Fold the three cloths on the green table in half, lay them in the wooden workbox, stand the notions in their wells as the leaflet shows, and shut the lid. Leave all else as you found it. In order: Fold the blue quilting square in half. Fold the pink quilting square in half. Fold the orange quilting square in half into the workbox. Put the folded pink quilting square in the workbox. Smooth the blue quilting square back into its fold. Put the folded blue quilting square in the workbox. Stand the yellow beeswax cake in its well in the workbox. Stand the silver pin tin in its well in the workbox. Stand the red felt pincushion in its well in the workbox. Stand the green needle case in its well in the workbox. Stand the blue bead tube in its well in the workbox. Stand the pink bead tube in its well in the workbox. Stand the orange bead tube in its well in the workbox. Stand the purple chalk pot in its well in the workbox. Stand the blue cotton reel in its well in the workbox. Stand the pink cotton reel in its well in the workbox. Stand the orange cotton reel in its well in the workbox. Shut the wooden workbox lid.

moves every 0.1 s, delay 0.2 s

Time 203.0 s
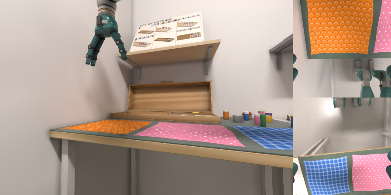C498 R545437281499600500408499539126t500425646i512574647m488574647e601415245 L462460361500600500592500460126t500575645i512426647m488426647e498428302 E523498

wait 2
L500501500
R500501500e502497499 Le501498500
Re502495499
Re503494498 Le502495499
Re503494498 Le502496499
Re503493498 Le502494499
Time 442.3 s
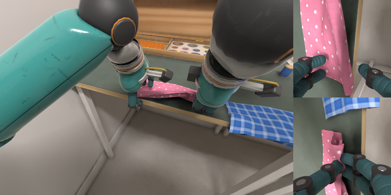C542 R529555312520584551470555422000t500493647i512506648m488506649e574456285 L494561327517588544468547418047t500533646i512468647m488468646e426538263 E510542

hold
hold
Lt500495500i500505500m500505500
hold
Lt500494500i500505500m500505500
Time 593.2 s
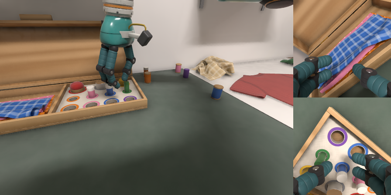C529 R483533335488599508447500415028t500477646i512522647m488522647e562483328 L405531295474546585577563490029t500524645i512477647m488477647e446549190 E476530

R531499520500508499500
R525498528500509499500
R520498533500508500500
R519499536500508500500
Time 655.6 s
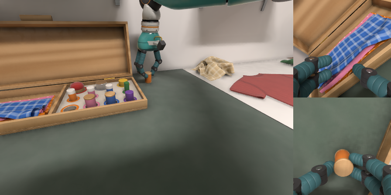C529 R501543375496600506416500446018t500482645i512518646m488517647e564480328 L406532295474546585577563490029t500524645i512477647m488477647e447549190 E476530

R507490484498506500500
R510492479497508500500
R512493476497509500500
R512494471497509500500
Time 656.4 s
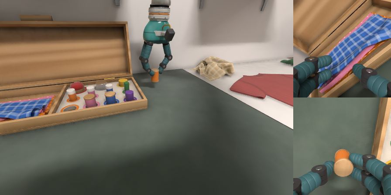C529 R508535359496600502407497463018t500482645i512518646m488517647e578477326 L406532295474546585577563490029t500524645i512477647m488477647e446549190 E476530

R492493461499510500500
R488494462499510500500
R482494465500510500500
R472495470500510500500
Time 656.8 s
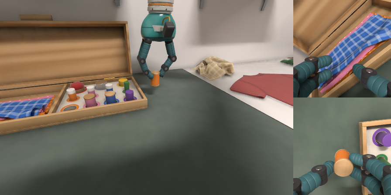C529 R506532343496600501403497477018t500482645i512518646m488517647e581475326 L405532295474546585577563490029t500524645i512477647m488477647e446549190 E476530

R464497474500510500500
R461498477500510500500
R461498480500510500500
R460499484500509500500
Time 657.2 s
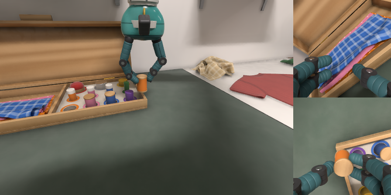C529 R495530329496600502400497492018t500482645i512518646m488517647e571478328 L405532295474546585577563490029t500524645i512477647m488477647e446549190 E476530

R460500488500508501500
R461501491500507501500
R461501493500507500500e461498496
R462500493500506500500
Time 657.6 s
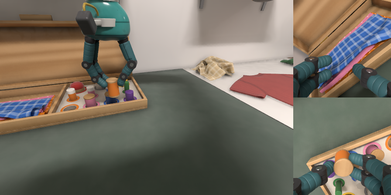C529 R478529322497600502400497505018t500482645i512518646m488517647e553480329 L405532295474546585577563490029t500524645i512477647m488477647e446549190 E476530

R464500493500506501500
R468503496500506501500
R472505500501505501500
R478508503501504500500
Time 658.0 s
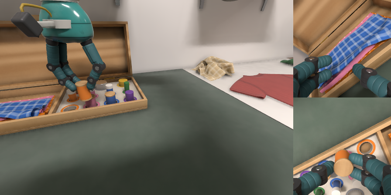C529 R462530319497600502401497515018t500482645i512518646m488517647e537480326 L406532295474546585577563490029t500524645i512477647m488477647e447549190 E476530

R483511505500503500500
R489515506
R495516505
R499510502
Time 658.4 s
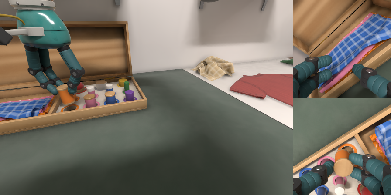C529 R451533320497600502402497521018t500482645i512518646m488517647e527481323 L406532295474546585577563490029t500524645i512477647m488477647e447549190 E476530

R500503501
hold
hold
R500501500
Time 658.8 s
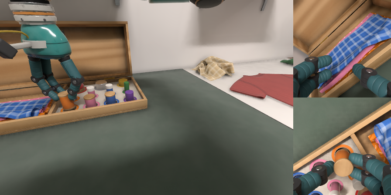C529 R450538321497600502402497522018t500482645i512518646m488517647e526483322 L406532295474546585577563490029t500524645i512477647m488477647e446549190 E476530

R499502500
R499503500
R500503500
R500504500
R500504500
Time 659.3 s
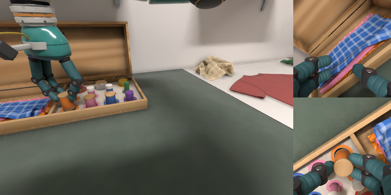C529 R450538321497600502402497522018t500482645i512518646m488517647e526483322 L405532295474546585577563490029t500524645i512477647m488477647e446549190 E476530

R500504500
R500504500
R500504500
R500504499
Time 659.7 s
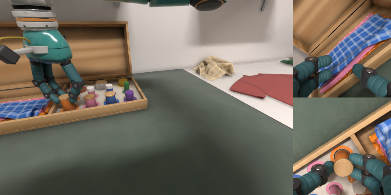C529 R450540321497600502402497522018t500482645i512518646m488517647e526484322 L406532295474546585577563490029t500524645i512477647m488477647e446549190 E476530

R500503499
R500502500
hold
hold
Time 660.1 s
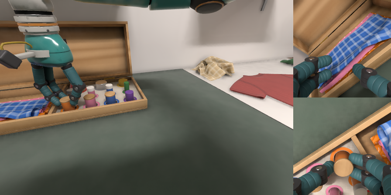C529 R450542321497600502402497522018t500482645i512518646m488517647e526485322 L406532295474546585577563490029t500524645i512477647m488477647e446549190 E476530

R500500500
hold
Rt500504499i500497499m500496499 L500499500501500500500t500504500i500496500m500496500
Rt500501500i500499500m500499500 L499494502503500501500t500513500i500487500m500487500
Rt500499500i500501500m500501500 L497488505506500503500t500518500i500482500m500482500
Rt500498500i500502500m500502500 L496483507509499504500t500514500
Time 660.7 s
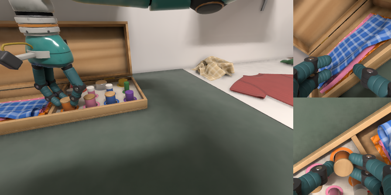C529 R450542321497600502402497522019t500482646i512518646m488517647e526485322 L405532295474545585577563491033t500526645i512475647m488475647e447549190 E476530

Rt500497500i500504500m500503500 L496481507511499504500
R500499500t500496500i500505500m500505500 L496477507512499504500
R500497500t500496500i500503500m500505500 L495475506513499504500i500499500
R500495500 L495472506514499505500
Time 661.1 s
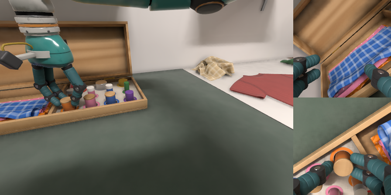C529 R450542321497600502402497522024t500479646i512521647m488519647e526485322 L404524298471532590574567500065t500541646i512460647m488460647e447549190 E476530

R500493500 L496472504514499506500
R500492500 L496470503515498506500
R500491500 L497471501515498505500
R500491500 L498471500514499505500
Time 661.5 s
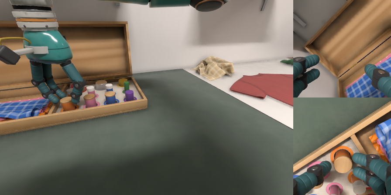C529 R450539321497600502402497522031t500476646i512523647m488523647e526484322 L402511300467511594568571516066t500542646i512459647m488459647e448549191 E476530

R500491500 L498473498514499505500
R500492500 L498475497513499505500
R500492500 L499478497511499504500
R500494500 L500480497510499503500
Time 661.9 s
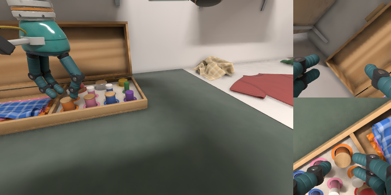C529 R450536321497600502402497522031t500475646i512523647m488524647e526482322 L400499300465489593563571532066t500542646i512459647m488459647e448549191 E476530

R500496500 L500484497508499503500
L500492498
L500497499502500501500
hold
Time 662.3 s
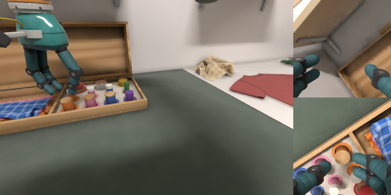C529 R450533321497600502402497522031t500475646i512523647m488524647e526481323 L400491298465476590559569542066t500542646i512459647m488459647e448549191 E476530

hold
hold
hold
R509499501499502502500t500492499i500508500m500507499
R519498501497504504500t500484499i500517500m500516499
